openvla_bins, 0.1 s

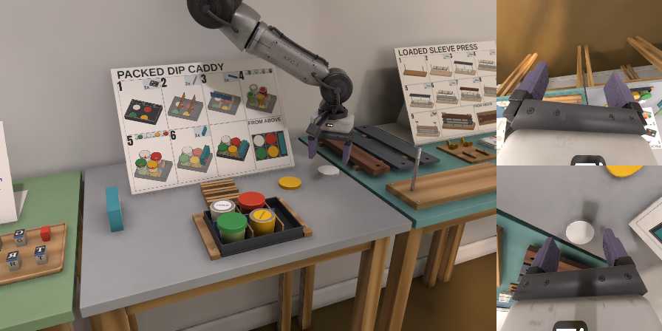R 202 -27 938, 1 91 42, -91 -17 38, 73. L 439 16 366, 1 91 42, -100 1 -1, 94. Base. Camera 1231, -1 -91 -42

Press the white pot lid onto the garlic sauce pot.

128 130 129 128 128 128 197 128 128 128 128 128 128 255 128 128 128
